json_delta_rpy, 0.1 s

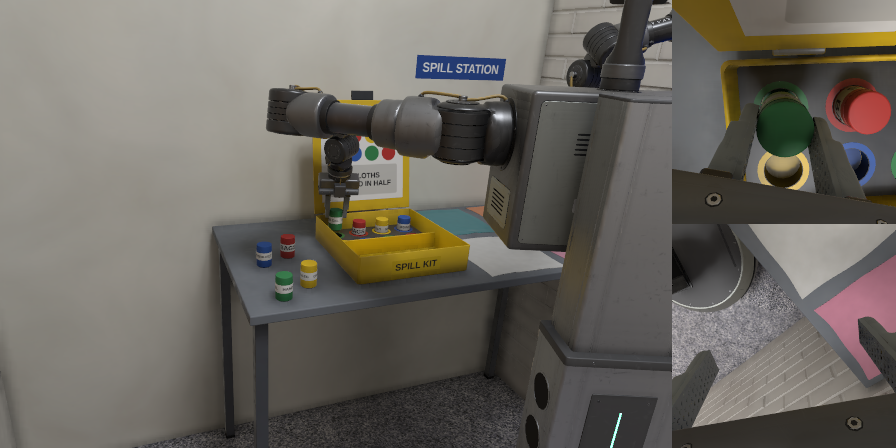R 409 -109 1102, 0 -1 -100, 100 -8 0, 110. L 528 482 895, 25 4 -97, 13 -99 -1, 39. Base. Camera -846 469 1340, 94 1 -33, 2 -100 4

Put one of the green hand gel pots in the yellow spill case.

{"left": {"position": {"x": -0.6, "y": -0.1, "z": -6.5}, "grip": 0.33}}
